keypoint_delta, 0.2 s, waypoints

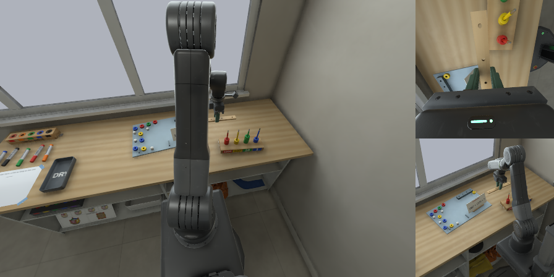R 49 577 652, 0 100 0, 16 0 -99, 25. Base. Head -11 49. Camera 764, 0 75 66, 100 0 0

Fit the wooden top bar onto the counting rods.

R547486486507500476498500525 B500500500
